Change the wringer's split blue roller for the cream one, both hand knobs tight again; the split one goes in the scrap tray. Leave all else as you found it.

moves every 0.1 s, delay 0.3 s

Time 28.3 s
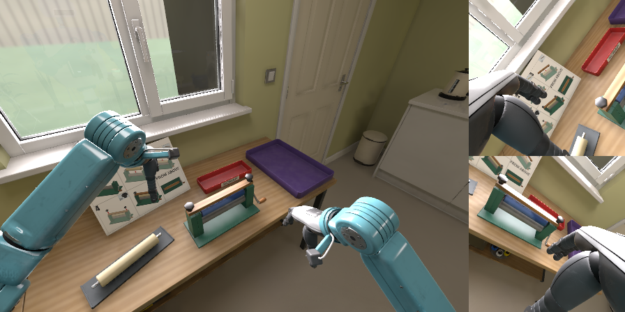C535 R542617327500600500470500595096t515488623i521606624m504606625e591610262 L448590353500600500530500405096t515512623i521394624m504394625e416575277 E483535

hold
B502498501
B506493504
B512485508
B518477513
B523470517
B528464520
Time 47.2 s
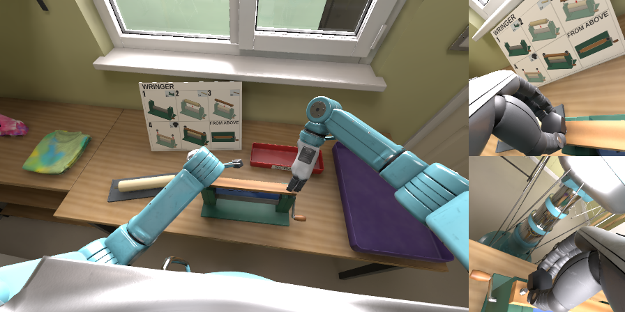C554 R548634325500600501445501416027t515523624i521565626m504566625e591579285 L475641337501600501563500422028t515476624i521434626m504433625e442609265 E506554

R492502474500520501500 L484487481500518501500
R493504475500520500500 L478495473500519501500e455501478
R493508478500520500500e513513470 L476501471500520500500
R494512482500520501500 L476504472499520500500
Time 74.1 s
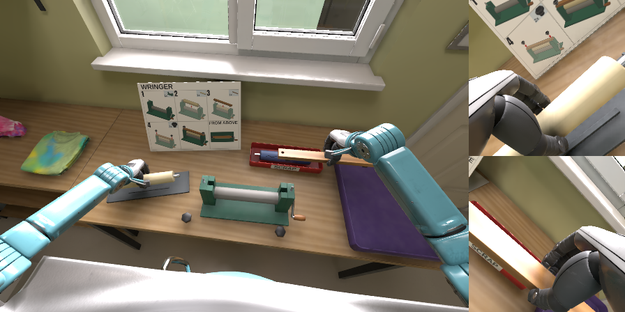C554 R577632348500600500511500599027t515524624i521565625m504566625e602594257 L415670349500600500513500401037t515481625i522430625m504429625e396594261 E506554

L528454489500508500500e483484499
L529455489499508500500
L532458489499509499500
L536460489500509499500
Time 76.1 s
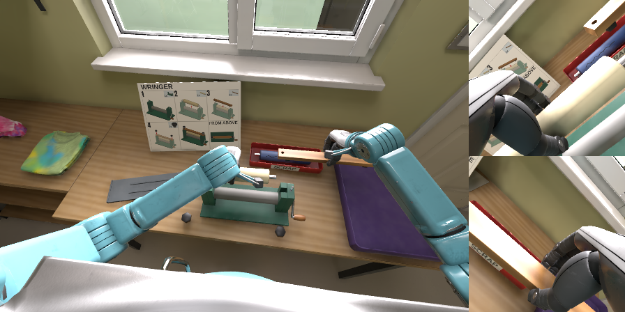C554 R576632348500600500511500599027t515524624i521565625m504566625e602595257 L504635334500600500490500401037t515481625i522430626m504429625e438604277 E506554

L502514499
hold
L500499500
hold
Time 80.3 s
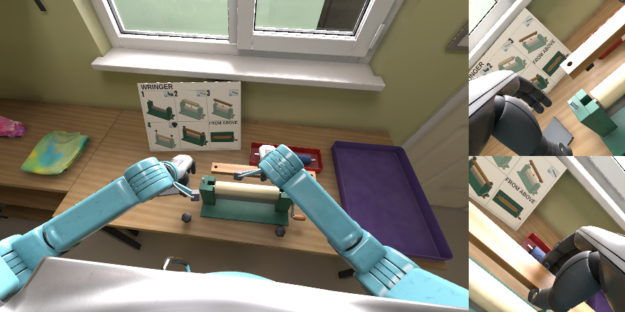C554 R518635334500600501510499599027t515524624i521565625m505566625e568606260 L461635326500600500490500401062t515492625i521415626m504414625e397595261 E506554

R497516499 L478500498
L491500499
R501502500
hold
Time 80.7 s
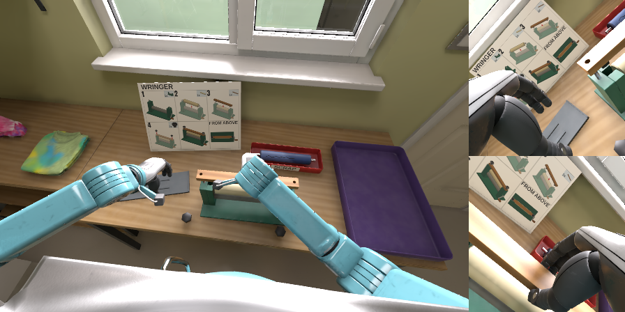C554 R511641333500600501510499599027t515524624i521565625m505566625e563606260 L446634324500600500490500401062t515492625i521415626m504414625e385585255 E506554

hold
R500501500500501499500
R500502501500502498500
R500503501
R500503500
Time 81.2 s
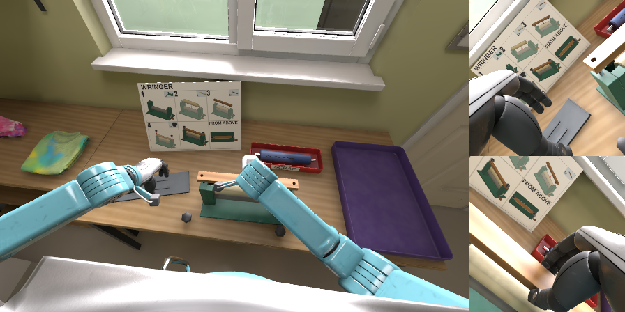C554 R511642333500600501510499599027t515524624i521565625m505566625e563607259 L446635324500600500490500401062t515492625i521415626m504414625e385585255 E506554

R501505500
R501505500
R500504500
L500500500500500499500
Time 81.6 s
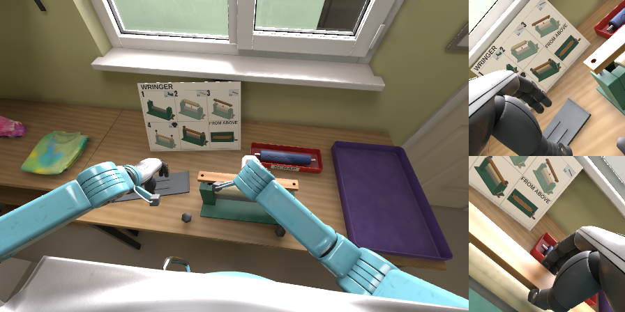C554 R512643333501600501512499599027t515524624i521565625m505566625e563607259 L446635324500600500490500401062t515492625i521415626m504414625e385585255 E506554

hold
hold
R500505500t503522494m500492498
R500510499499500501500
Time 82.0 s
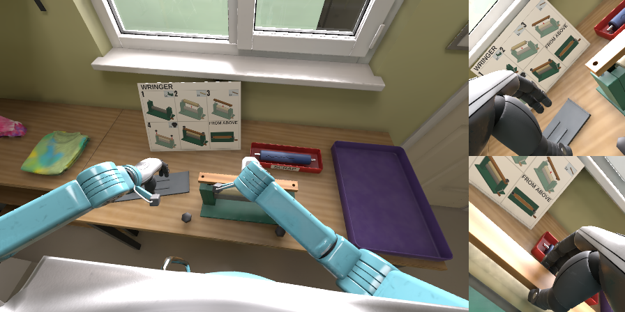C554 R512645333501600501512499599027t515524624i521565625m505566625e563607259 L446634324501600500490500401062t515492625i521415626m504414625e384585254 E506554

R500512499
R501510500
R501508500
R500505500
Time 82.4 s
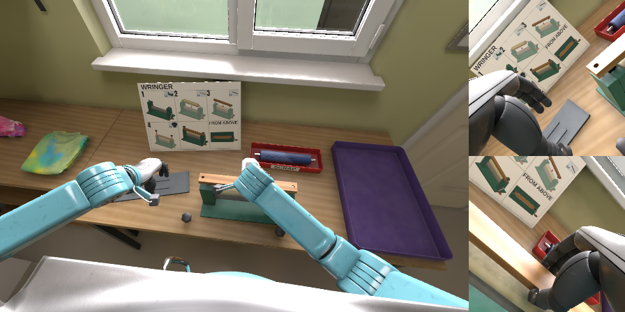C554 R512648333500600500512500599027t515524624i521565625m504566626e563607258 L446635324501600500490500401062t515492625i521415626m504414625e384585254 E506554

hold
hold
Rt502517496i499488497m500494498 L503502498500501500500
R500499500t501506499i500496499m500498499 L506504496500502500500
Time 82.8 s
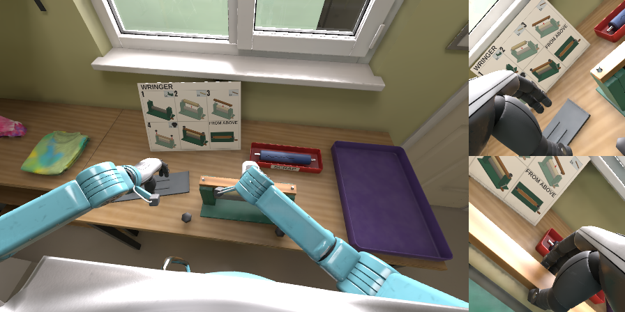C554 R512651333500600500512500599027t515524624i521565625m504566626e562607258 L446635324501600500490500401062t515492625i521415626m504414625e384585255 E506554

Rt500499500i500501500m500501500 L509506494500504500500
Rt500499500i500501500m500501500 L511508493500504500500
Rt500498500i500502500m500502500 L512510492500505500500
R500498500t500498500i500502500m500502500 L513512492500506500500
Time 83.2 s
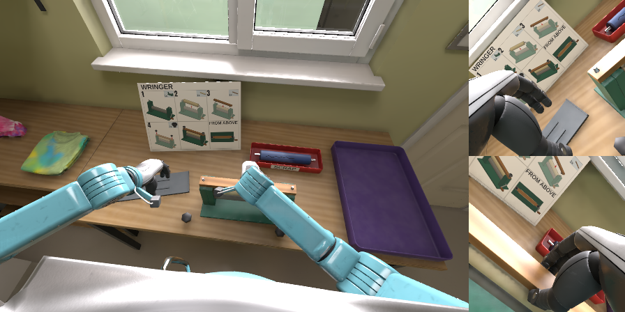C554 R512651333500600500512500599028t515523625i521566626m504566626e562607258 L447636323501600500488500401062t515492625i521415626m504414625e385586254 E506554

R500494500t500495500i500506500m500507500 L512514493500506500500
R500489500500499500500t500491500i500511500m500512500 L511516493500506500500
R500480500500495500500t500487500i500516500m500516500 L510517494500507500500
R502473498500490500500t501490500 L509518495500507500500
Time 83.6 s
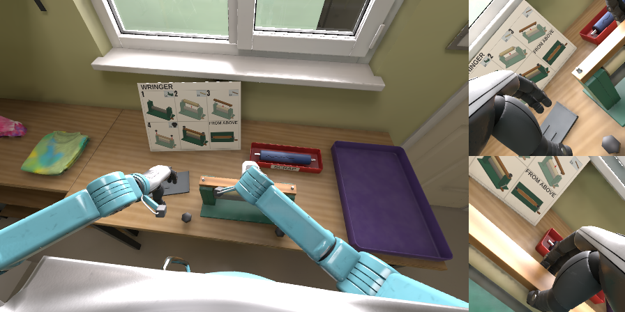C554 R512650333500600500512500599033t515521625i521568626m504569626e563607258 L452640320501600500480500402062t515492625i521415626m504414625e387589253 E506554

R510474490500486500500 L507519496500507500500
R519481481500484500500e537499494 L505521497500506500500e501502501
R528490472500482500500 L503521498500506500500
R533498467499482500500 L502521499500506500500
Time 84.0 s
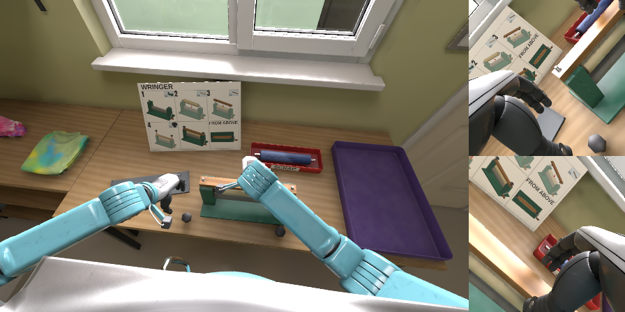C554 R512641332500600501502499600060t515509625i521584626m504585626e568607259 L456647317500600500471500404062t515492625i521415626m504414625e389591252 E506554

R535502465499482500500 L501521499500506500500
R534504465499482500500t500501500 L501521499500506499500
R531509468499482500500 L500521500500506499500
R527515473500482500500 L500521500500505500500
